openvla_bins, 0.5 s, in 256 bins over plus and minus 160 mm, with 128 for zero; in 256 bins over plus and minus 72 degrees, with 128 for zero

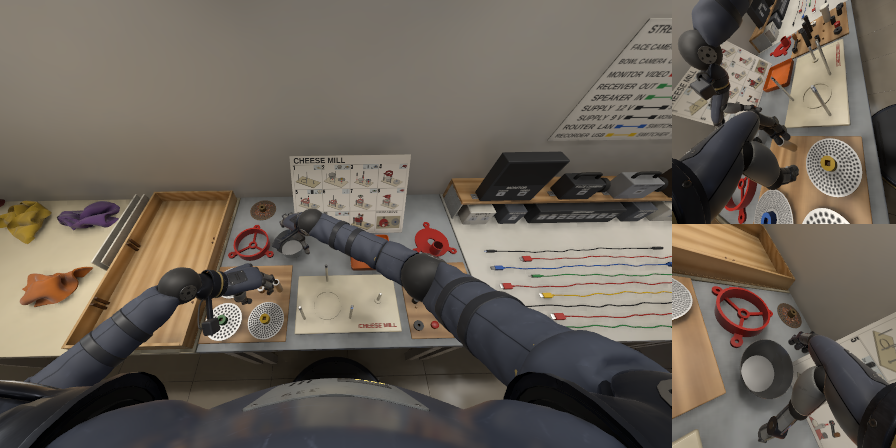R -143 51 817, 0 58 81, -64 -63 45, 96, tips 15 -25 115, 21 119 116, 4 119 117, -13 120 114, -28 116 93. L -218 199 652, 0 58 81, -82 46 -33, 40, tips 15 -19 124, 24 -74 125, 7 -75 125, -10 -40 66, -21 -39 59. Base. Head 0 54. Camera 1625, 0 -59 -81

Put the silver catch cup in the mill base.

108 137 142 128 127 127 255 128 128 128 128 128 128 128 128 128 128 128 128 128 128 128 128 128 128 128 128 128 107 128 128 128 128 128 128 128 128 128 128 128 128 128 128 128 128 128 128 128 128
